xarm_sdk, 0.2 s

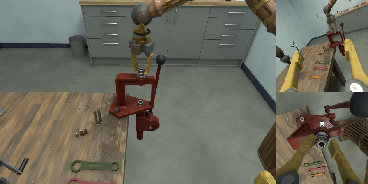R 499 -449 209, 0 0 -100, -86 51 0, 36. L 378 91 365, 39 -92 -7, -91 -37 -19, 100. Camera 502 197 620, 1 -77 -63, -100 -2 0
right.set_servo_cartesian([498.6, -449.4, 208.8, 180.0, 0.1, -120.4])
right.set_gripper_position(303)
left.set_servo_cartesian([377.8, 90.8, 364.8, -110.6, -78.3, -137.0])
left.set_gripper_position(850)

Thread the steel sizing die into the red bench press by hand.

right.set_servo_cartesian([498.8, -449.9, 209.2, 180.2, -0.1, -87.4])
left.set_servo_cartesian([378.1, 90.9, 364.9, -110.6, -78.3, -137.0])
